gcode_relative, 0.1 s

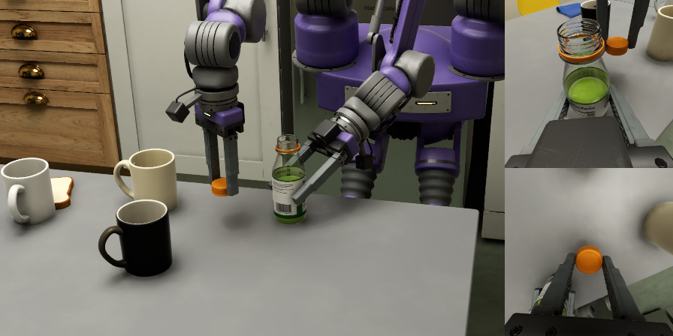R 587 -209 78, 0 0 -100, -58 -81 0, 39. L 547 -111 54, 71 -52 -46, -59 -81 0, 53. Camera 1721 213 688, -86 -28 -44, -29 96 -5

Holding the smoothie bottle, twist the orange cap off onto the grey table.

T1 G91 G1 X0.0 Y0.0 Z-13.6 A0.0 B0.0 C0.0 S29.7
T2 G91 G1 X0.0 Y0.0 Z0.0 A0.0 B0.0 C0.0 S43.5
